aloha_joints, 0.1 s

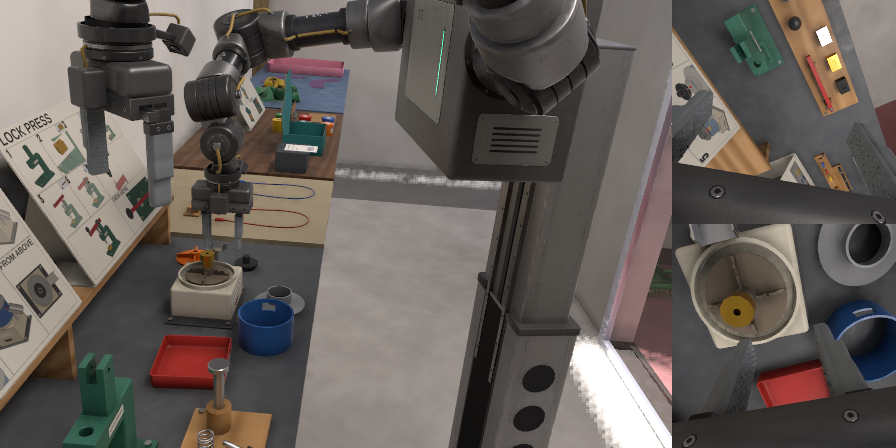R joints 80 23 -108 103 -71 -14 89, 456 -160 163, 0 0 -100, -99 16 0, 48. L joints 134 34 -137 100 -66 32 -173, 532 341 468, 0 0 -100, -64 77 0, 110. Torso joints 892. Base. Camera 410 965 685, -14 -91 -39, -99 13 7
[2.338, 0.596, -2.391, 1.738, -1.146, 0.551, -3.013, 1.00, 1.398, 0.393, -1.880, 1.805, -1.238, -0.241, 1.553, 0.44, 0.892, 0.000, 0.000, 0.000]

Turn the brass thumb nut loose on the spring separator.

[2.339, 0.596, -2.392, 1.737, -1.147, 0.552, -3.014, 1.00, 1.409, 0.424, -1.883, 1.737, -1.218, -0.207, 1.966, 0.44, 0.891, 0.000, 0.000, 0.000]
